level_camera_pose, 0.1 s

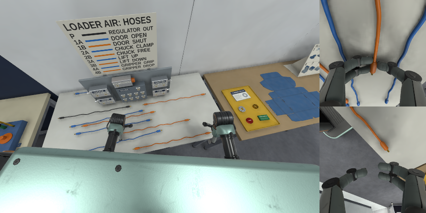R 354 698 181, 22 97 -11, 46 0 89, 21, tips 0 -20 129, 12 19 131, -12 19 131. L -291 785 225, -24 97 -5, 21 0 -98, 10, tips 0 17 130, 12 -8 130, -12 -13 131. Base. Camera 787, 0 86 50, 100 0 0
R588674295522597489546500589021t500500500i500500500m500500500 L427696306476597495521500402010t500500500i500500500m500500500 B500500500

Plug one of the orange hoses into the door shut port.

L427697306476597495521500402000t500480487i500513492m500516491
